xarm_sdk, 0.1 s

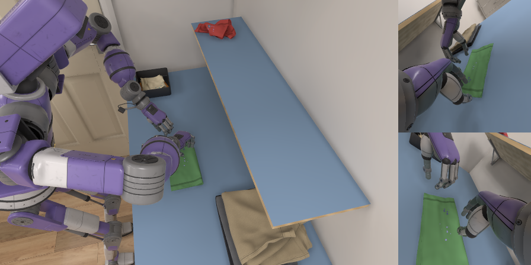R 476 16 843, 20 5 -98, 55 82 16, 30, tips 15 24 124, 21 69 125, 4 69 125, -13 70 122. L 403 146 834, 22 -4 -97, -62 77 -17, 30, tips 15 -24 125, 21 -69 125, 4 -69 125, -12 -70 122. Base. Camera 416 -625 1700, 13 64 -76, 97 -23 -3
right.set_servo_cartesian([475.9, 16.0, 843.3, 170.9, 7.6, 145.0])
right.set_gripper_position(268)
right.move_thumb(14.9, 24.2, 124.0)
right.move_index(21.0, 69.4, 125.3)
right.move_middle(3.9, 69.5, 125.3)
right.move_ring(-12.9, 70.3, 121.8)
left.set_servo_cartesian([403.2, 145.8, 834.1, -170.1, 8.3, -139.7])
left.set_gripper_position(263)
left.move_thumb(14.8, -24.3, 124.7)
left.move_index(21.0, -69.2, 125.1)
left.move_middle(3.9, -68.9, 125.5)
left.move_ring(-12.4, -69.6, 122.0)
base.move(0.0, 0.0, 0.0)

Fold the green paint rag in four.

right.set_servo_cartesian([484.9, 41.4, 842.2, 172.9, 8.1, 152.8])
right.move_thumb(15.0, 24.0, 124.0)
left.set_servo_cartesian([405.7, 143.8, 832.0, -172.3, 8.8, -147.5])
left.set_gripper_position(262)
left.move_thumb(14.9, -24.3, 124.7)
left.move_ring(-12.4, -69.7, 121.9)
base.move(-0.1, -0.2, 0.0)
